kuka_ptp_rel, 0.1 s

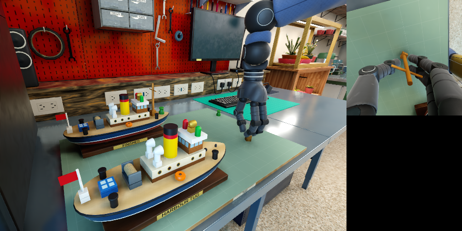R joints 113 55 -130 111 -71 7 -27, 665 -430 910, -7 -3 -100, -98 20 6, 18, tips 0 -21 176, 15 19 178, -15 19 178. Torso joints 717. Camera 300 76 1174, 82 -44 -36, -47 -88 3

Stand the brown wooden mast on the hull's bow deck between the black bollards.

PTP_REL {A1 -0.01, A2 0.11, A3 -0.04, A4 -0.04, A5 -0.01, A6 -0.04, A7 -0.15}
GRIP(18.1)
